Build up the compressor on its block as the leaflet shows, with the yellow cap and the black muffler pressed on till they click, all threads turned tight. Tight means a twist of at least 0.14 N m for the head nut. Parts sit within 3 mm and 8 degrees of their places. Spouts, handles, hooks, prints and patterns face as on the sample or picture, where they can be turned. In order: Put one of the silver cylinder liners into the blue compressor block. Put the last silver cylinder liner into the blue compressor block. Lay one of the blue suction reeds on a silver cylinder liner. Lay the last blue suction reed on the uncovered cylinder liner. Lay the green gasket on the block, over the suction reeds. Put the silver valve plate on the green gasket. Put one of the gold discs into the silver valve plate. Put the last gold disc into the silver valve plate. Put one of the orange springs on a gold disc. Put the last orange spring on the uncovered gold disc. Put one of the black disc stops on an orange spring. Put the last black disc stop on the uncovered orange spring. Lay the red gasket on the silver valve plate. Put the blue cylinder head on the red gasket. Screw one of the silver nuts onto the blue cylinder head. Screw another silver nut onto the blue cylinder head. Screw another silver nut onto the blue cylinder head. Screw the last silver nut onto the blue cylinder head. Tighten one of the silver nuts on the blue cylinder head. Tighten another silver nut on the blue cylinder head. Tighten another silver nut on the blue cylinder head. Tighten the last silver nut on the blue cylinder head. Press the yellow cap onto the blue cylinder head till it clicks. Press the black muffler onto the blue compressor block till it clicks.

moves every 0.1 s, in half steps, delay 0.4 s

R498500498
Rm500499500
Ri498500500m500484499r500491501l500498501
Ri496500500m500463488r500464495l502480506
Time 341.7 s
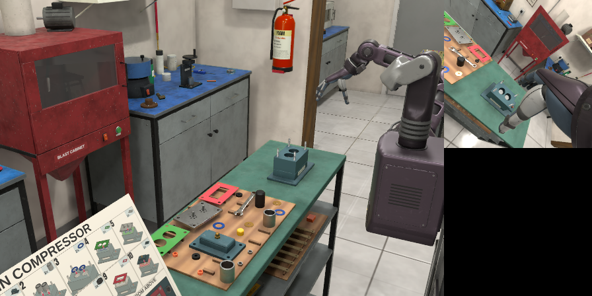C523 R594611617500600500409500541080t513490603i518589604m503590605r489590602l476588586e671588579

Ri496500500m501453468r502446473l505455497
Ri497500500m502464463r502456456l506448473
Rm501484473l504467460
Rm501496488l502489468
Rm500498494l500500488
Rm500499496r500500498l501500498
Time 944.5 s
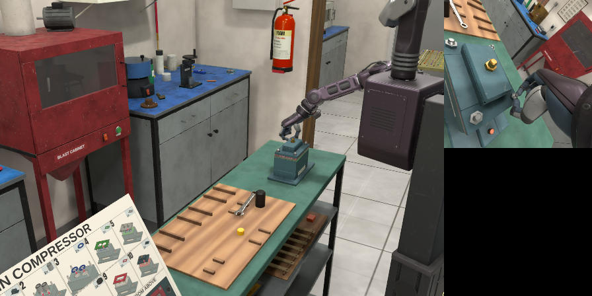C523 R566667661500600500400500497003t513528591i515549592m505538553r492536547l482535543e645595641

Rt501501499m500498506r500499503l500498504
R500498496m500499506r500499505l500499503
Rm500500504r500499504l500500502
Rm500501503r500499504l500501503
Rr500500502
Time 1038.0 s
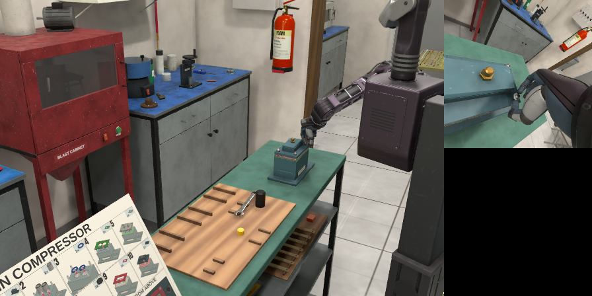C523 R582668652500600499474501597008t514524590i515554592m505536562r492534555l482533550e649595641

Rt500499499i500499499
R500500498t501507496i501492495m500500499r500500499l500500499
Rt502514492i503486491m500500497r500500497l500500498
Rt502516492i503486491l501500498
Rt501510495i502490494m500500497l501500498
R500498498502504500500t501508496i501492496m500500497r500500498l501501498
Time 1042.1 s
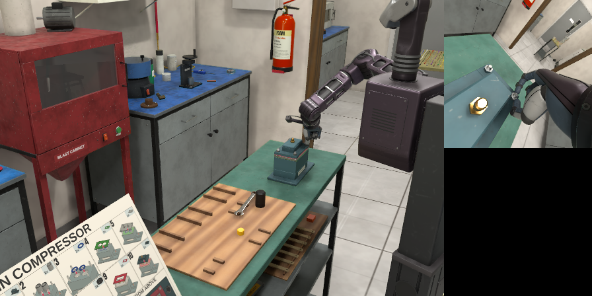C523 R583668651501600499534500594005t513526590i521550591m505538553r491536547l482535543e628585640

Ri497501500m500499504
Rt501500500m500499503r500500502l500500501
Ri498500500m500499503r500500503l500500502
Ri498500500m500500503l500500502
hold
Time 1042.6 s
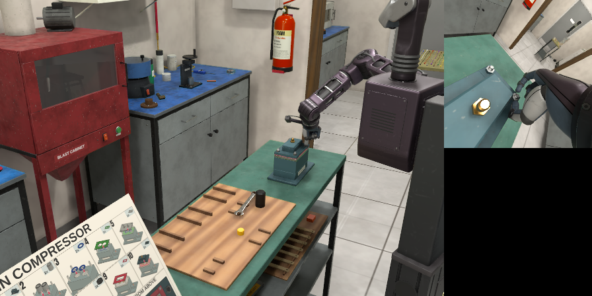C523 R583668651501600499534501594009t514524591i519554592m505537557r491535550l482534545e629585640

Ri499500500r500500501l501500501
Ri499500500m500500501r500500501l501500501
Rr500500501
Rl500500501
Rr500499501
hold
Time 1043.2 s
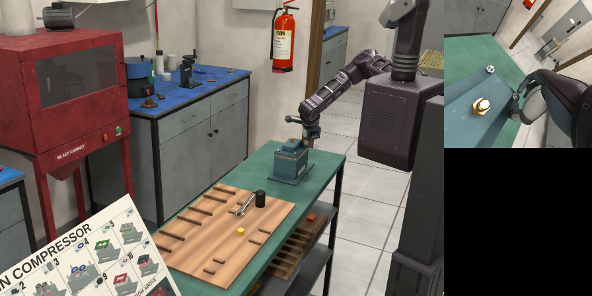C523 R583668651501600499534501594009t515524591i515555592m505536562r491535554l482534549e629585640

hold
Rr500500501
Rr500500501
hold
R500498496i500501500
R496492496500494500500i499501500
R492488495500488500500l501500501e498482498
R494484496500476500500e508476499
R498484496500466500500l500499501e518480501
R500488498500460500500e532484504
R500492498500460500500e532492504
R500496498500460500500e534494504
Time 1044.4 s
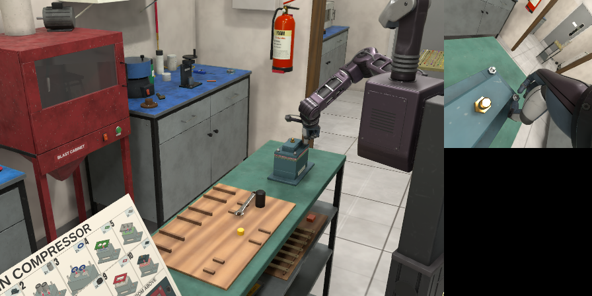C523 R582666651501600499526501597010t515524591i514555592m505536562r491534556l482534550e629582640

R500498498500460500500l501500500
R500502498500462500500e544514505
R498504498500466500500e542524505
R500508498500476500500
R500510498500486502500e524518502
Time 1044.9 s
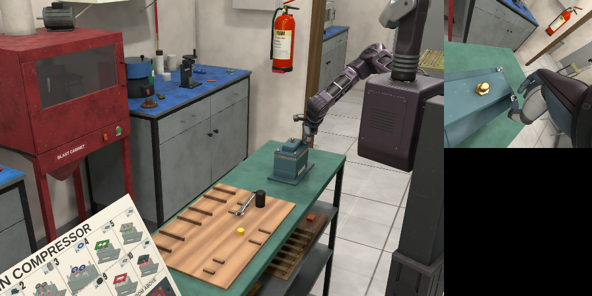C523 R582665651501600499492501600010t515524591i514556592m505536562r491534556l482533550e636580640

R500512498e514524501
R500510498500498500500e512524501
Re502512500
hold
hold
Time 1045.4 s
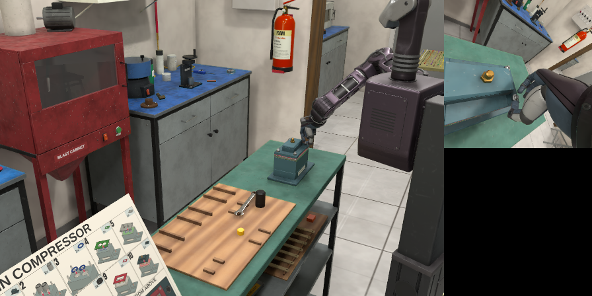C523 R582667651501600499473501596010t515524591i514556592m505536562r491534556l482533550e643585641

hold
R500500498t500505500i501495500
hold
Ri501495500
Ri500495500
Rt500497499i500499499
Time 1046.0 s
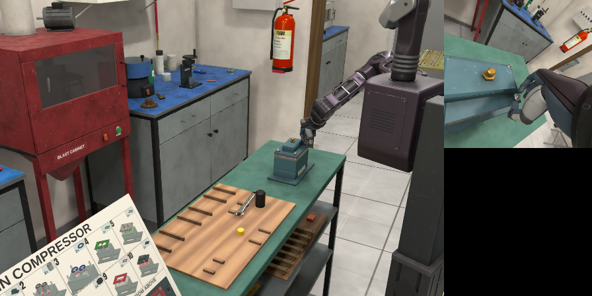C523 R582667651501600499473501596008t515524591i514555592m505536562r491534556l482533550e644586641

Rt500504496i501493495m500500499r500500499l500500499
Rt502512493i503487491m500500497r500500497l500500498
Rt502516491i504483489
R500498496500502500500m500500497l501500498
R500498496500510500500t502517491i504482489m500500497r500500498l501500498
R500498496500520500500r500500498
R500500494502524500500m500500497r500500498l500500498
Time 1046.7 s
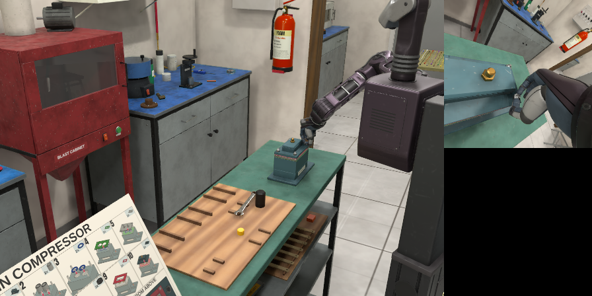C523 R582668652501600499473501596002t515528589i515550591m505536560r491534553l482533549e644586641

R502500494502524500500t503517490r500500498l500500498
R502500494500524500500
R502500494500526500500t504515491i504483489m500500498r500500498l500501498
R502500494500526500500r500501498e482502499
R502500494500524500500i504484489m500501498e474492498
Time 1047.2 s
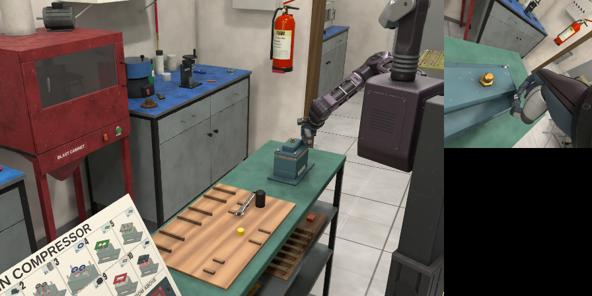C523 R582667652501600500487500599002t513528590i515550592m505537555r492534551l482533546e641587641

R504502494500524500500i504484489r500501499l500501499e468486496
R504500494500524500500t506514492r500501499e470482496
R504500494500520500500
R504500494500514498500e482490497
R502498496500498500500i504485490r500501499e500500500
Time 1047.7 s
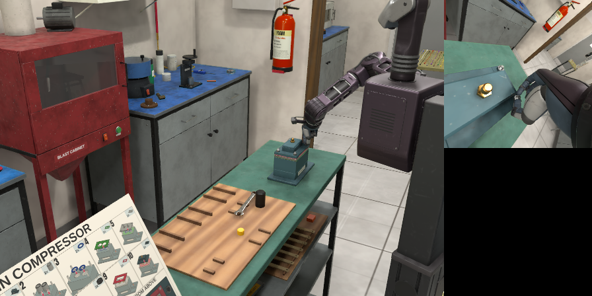C523 R581667652500600499508501600002t511528590i515550592m505537553r492535548l482534544e635586641

Re508502501
hold
hold
hold
Rt505511494i502488493
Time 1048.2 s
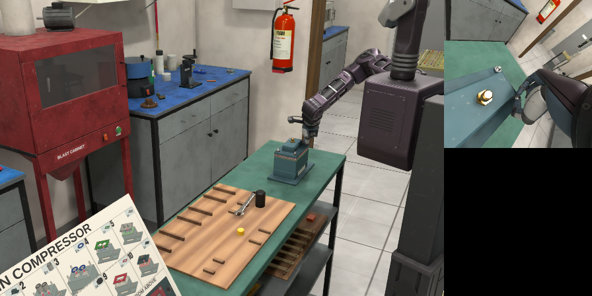C523 R581667652500600499514501599003t511528590i515550592m505537553r492536547l482535543e633585641

Rt502504498i501496498
Rt499499500i499501500
Rt498496500i497503500
Rt499495500i499505500
Rt500496500i499504500
Ri499503500m500499502r500500501l500500501
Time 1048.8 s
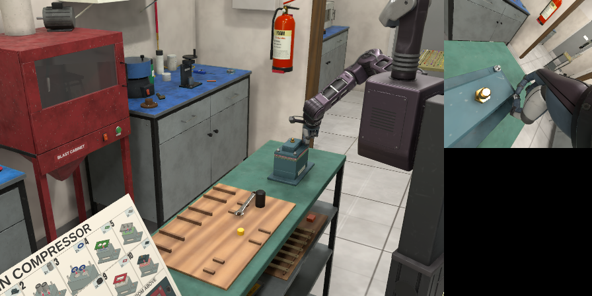C523 R582667652500600499514501599003t512528590i516550592m505537553r492536547l482535543e633585640

Rt502500500m500500505r500497503l500499503
Rm500500506r500498505
Rt502500500m500500505r500499503l501499505
Rm500500505r500500502
Ri500500499r500500502l500499503
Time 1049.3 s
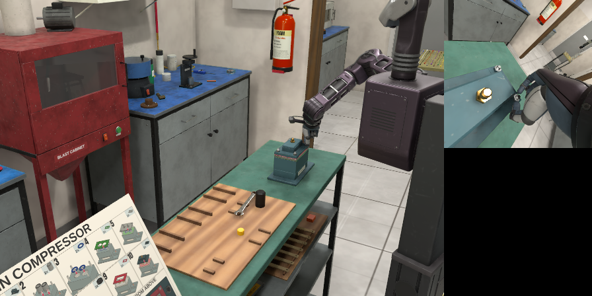C523 R582667651500600499514501599010t512524590i514555592m505537555r492535548l482534544e633585640

hold
Rm500500501r500500502l500500501
R498486498r500500502
R498462496500498500500e506466498
R491448493500492498500t501499500i500501500r500500502e498450494
R479450485502484496500e489454493
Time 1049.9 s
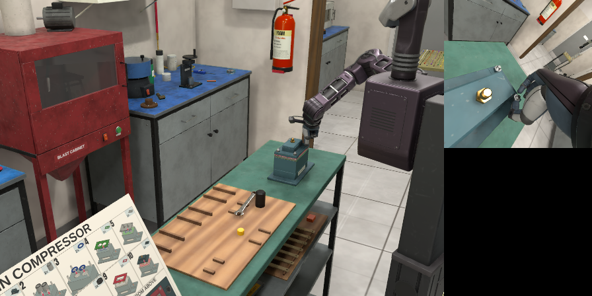C523 R582667651500600499514501599009t514524590i514555591m505537562r492534553l482533549e633585641

R466462478502474494500e483470493
R458474473499468492500e473482492
R452480469499462492500e469480490
R448486467501460492500e465486490
R450492467501460492500
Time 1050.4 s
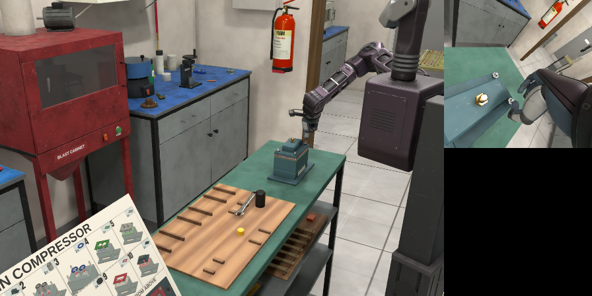C523 R579658650502600500507500600011t515523590i514556591m505537562r492534556l482533550e631576639

R450498467501460492500
R450504469503460492500
R450510467503460492500
R452514467505462492500
R454516469504464494500e459504485
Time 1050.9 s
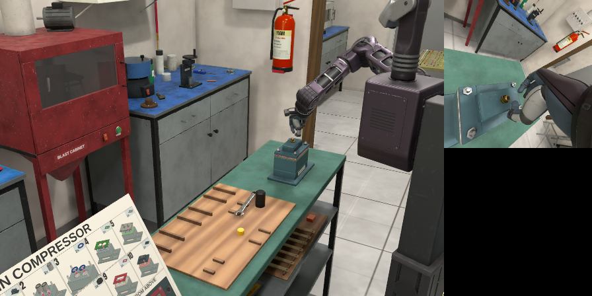C523 R567655643509600502474501597011t515523590i514556591m505537562r492534556l482533550e623573637

R462518474504470496500e467508488
R475520484502480498500e484520497
R489520491502490498500e494526502
Re496514500
R500502496
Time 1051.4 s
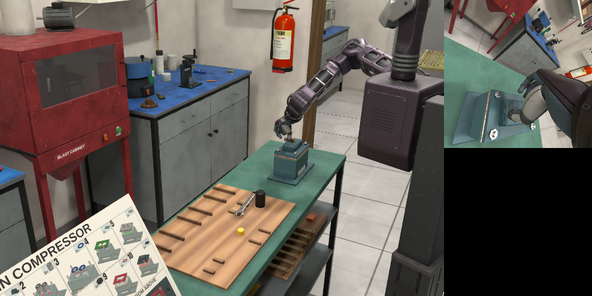C523 R555658636514599509444501583011t515523590i514556591m505537562r492534556l482533550e613575634

hold
hold
hold
hold
hold
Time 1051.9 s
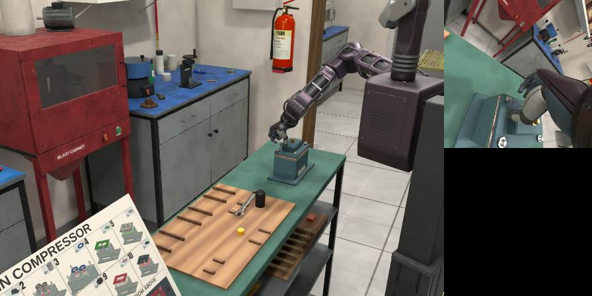C523 R553661635515598511438501579011t515523590i514556591m505537562r492534556l482533550e612578634

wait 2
R500514498
R498530498498502500500
R498534498
R498526498
R500514498
hold
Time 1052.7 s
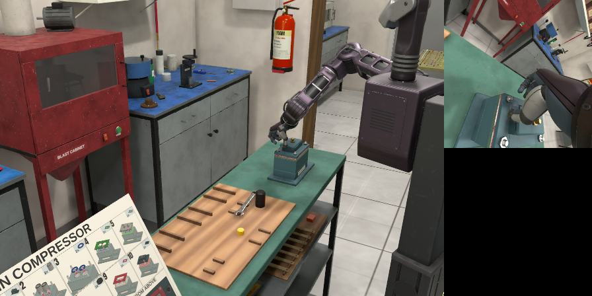C523 R553664635515598510439501579011t515523590i514556591m505537562r492534556l482533550e611580634

hold
Rt500504500i501495500
hold
hold
Rt500502500i500495500
hold
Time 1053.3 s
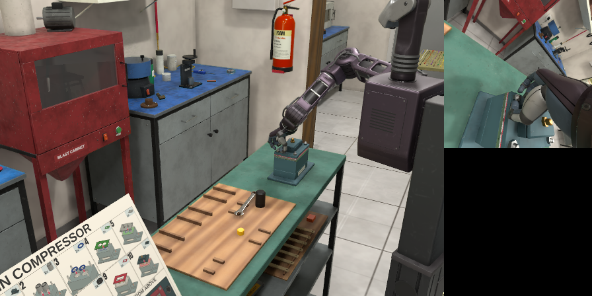C523 R553667635515598510439501579011t515523590i515556591m505537562r492534556l482533550e610583634

Rt500498500i499500500
Rt500504497i501495496m500500499r500500498l500500499
R502500496t501512494i502488492m500500497l500500498
R502500496502502500500t502516492i504485490r500500497
R500500496500512500500i501486491m500500497l501500498
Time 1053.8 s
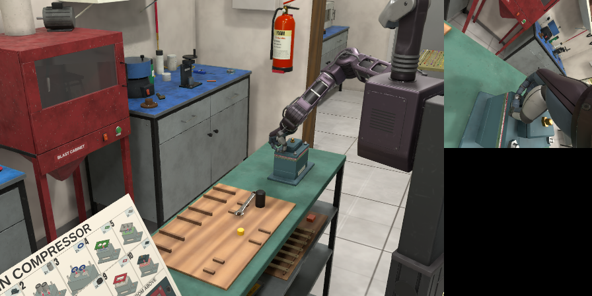C523 R553667635515598510439501579004t515526590i515550592m505537562r492534556l482533550e611583634

R498500496500524500500t503517491i498485490m500500497r500500498l501501498
R502500498500530500500i502483489r500500498
R502500498500532500500t504517491m500500497r500500498l500500498
R502500498500532500500r500500498l500500498e479502489
R502500498502532500500
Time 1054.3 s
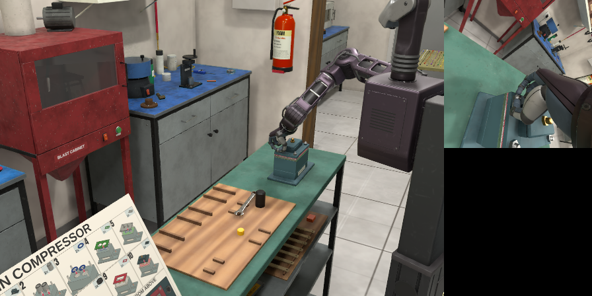C523 R552667635515598509443501582002t514528589i516549591m505537559r492534553l482533548e610583634

R502500496502532500500m500500498r500500498l500500498e475496486
R502502496500532500500e471492482
R502502496500532498500e471486480
R502502496500532498500t504516491i503484489m500501498r499501499l500501499e468490478
R502500496500532500500
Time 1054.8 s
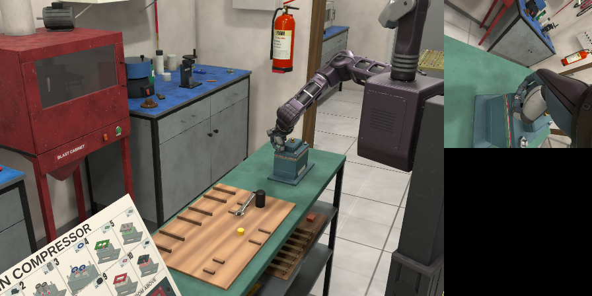C523 R553667635517598504471501596002t514528590i516549592m505537555r492534550l482534545e604584631

R502500496500530500500
R502500496500530500500e483508489
R502502496500532500500i504484490r500501499e475500482
R502502496500532500500
R502500496500530500500e481500485
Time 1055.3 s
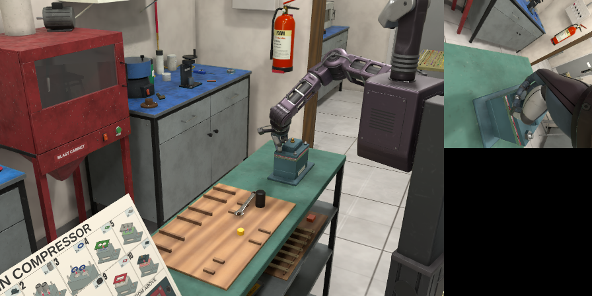C523 R553667635518598499498501600003t514528590i515549592m505538552r491534548l482535543e598583627

R502500496500520500500
hold
hold
R500498498t505515491i504485490r500501499
hold
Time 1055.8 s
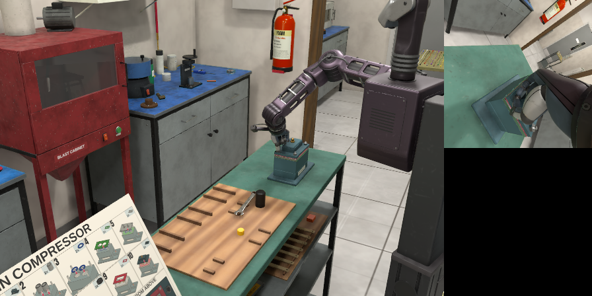C523 R553667635517598495522501597003t513528590i515549592m505538552r491535547l482535543e594583623

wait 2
Rt504513493i503487492
Rt502506497i501494497
Rt500499500i500501500
Rt500497500i500503500
Rt500495500i500505500
Ri499504500
Rt500499500i499503500m500499504r500500501l500499502
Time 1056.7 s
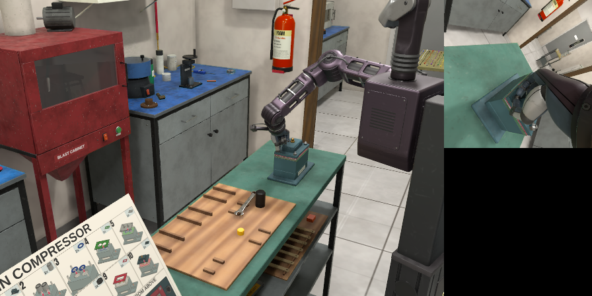C523 R553667635517598494523501597003t514528590i515549592m505538552r492536547l482535543e594583623

Rm500499505r500498505l500499505
Ri500501500m500500505r500499504l500498505
Rm500500505r500497504l500500502
Rm500500505r500498503l500500501
Rt501500501l501500501
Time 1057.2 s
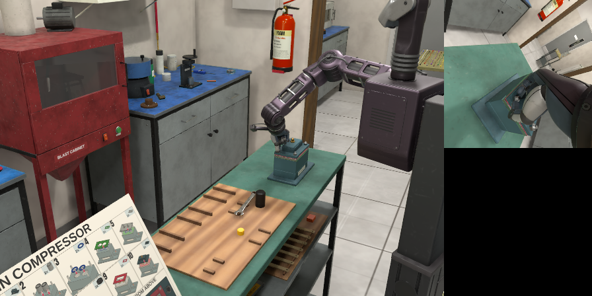C523 R553667635517598494523501597009t514524590i515554592m505537554r492536547l482534544e594583623

Rr500500502
Rm500500501l500500501
R502500496500490500500l500500502
R502500496500468500500r500501501
R500500496502448500500
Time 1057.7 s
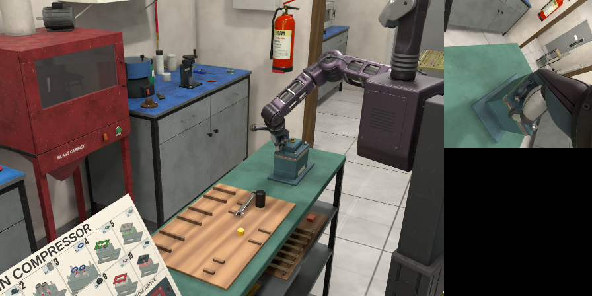C523 R553667635517598494523501597009t514524591i515555592m505537562r492533554l482533548e594583623

R500500496502438500500r500501501
R500500496500434500500e532490522
R500500498500434500500
R500500498500436500500e548500531
R502500498500436500500e559514536
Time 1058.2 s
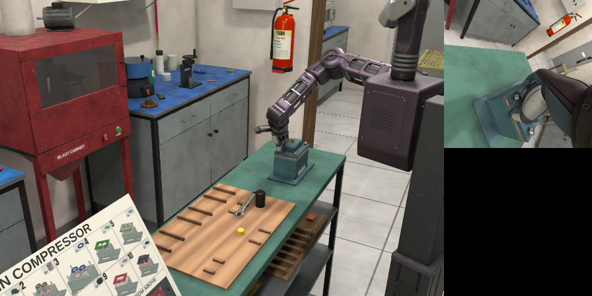C523 R553667635518598501493501600009t515524591i515555592m506537562r492534555l482533550e597580625

R500500496498436500500e571530541
R500498496498436502500e577538539
R500498498500436502500e579542535
R500498498500436502500e572536527
R500498498500444500500
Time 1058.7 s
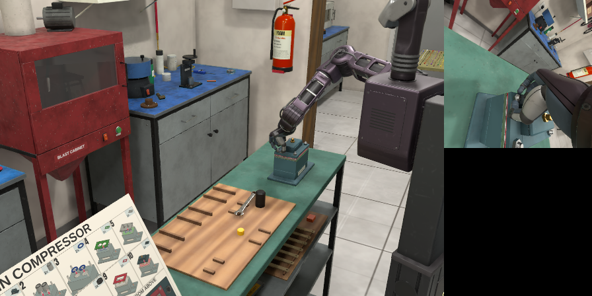C523 R553668635516598510440502580009t515524591i515555592m506537562r492534555l482533550e609582633

R500500498500468500500
R500500498500488500500
hold
hold
hold
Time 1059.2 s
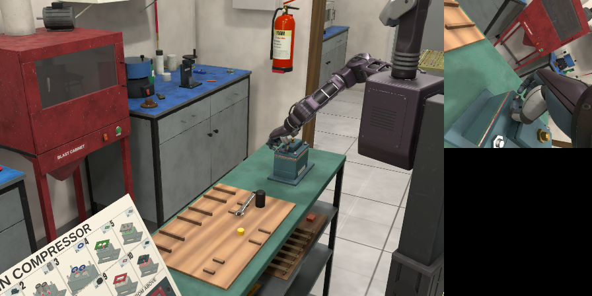C523 R552667635509598515410501544009t515524591i515555592m506537562r492534555l482533550e623588639

R500498496t500505500i501495500
hold
Ri501495500
Rt500499499i500498499
Rt501504496i501493495m500500499r500500499l500500499
Rt501511493i502487492m500500497r500500497l500500498
Rt502516491i504482488l501500498
